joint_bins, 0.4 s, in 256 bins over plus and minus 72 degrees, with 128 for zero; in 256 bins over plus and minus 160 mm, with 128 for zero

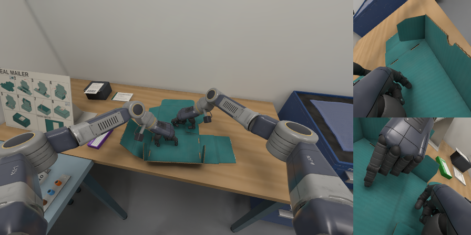R joints 17 74 -86 41 117 -61 -71, 615 -38 17, 1 9 -100, 14 99 9, 30, tips 15 16 107, 16 78 108, 6 43 74, -10 40 66, -21 39 60. L joints 31 74 -93 72 105 -59 -56, 513 45 17, 0 1 -100, -4 100 1, 43, tips 15 -10 125, 15 -93 125, 6 -44 73, -10 -41 65, -21 -40 58. Torso joints 582. Base. Camera 112 -2 587, 71 0 -70, -1 -100 0

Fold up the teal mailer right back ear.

132 135 125 137 130 127 135 81 128 128 128 128 128 128 128 128 128 128 128 128 128 128 128 128 128 128 128 128 128 128 143 128 128 128 128 128 128 128 128 128 128 128 128 128 128 128 128 128 128 128
